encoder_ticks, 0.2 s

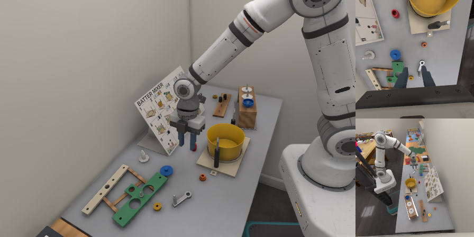R joints 11 20 118 9 41 99, 510 -67 189, 5 9 -99, -89 46 0, 33. Torso joints 527. Base. Camera 469 514 741, 9 -80 -60, -100 -7 -7
2176,2275,3388,2149,2514,3178,33,527,0,0,2048

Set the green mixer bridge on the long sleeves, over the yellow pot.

2106,2345,3303,2125,2524,3290,73,527,0,0,2048
